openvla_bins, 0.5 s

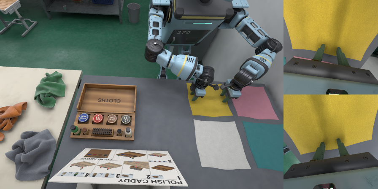R 330 13 912, -5 55 84, -4 83 -55, 39. L 530 21 918, -4 55 83, 3 -83 55, 39. Base. Camera 770, 4 -54 -84

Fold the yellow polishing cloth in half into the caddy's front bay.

128 129 129 127 128 127 67 128 128 128 128 128 128 67 128 128 128
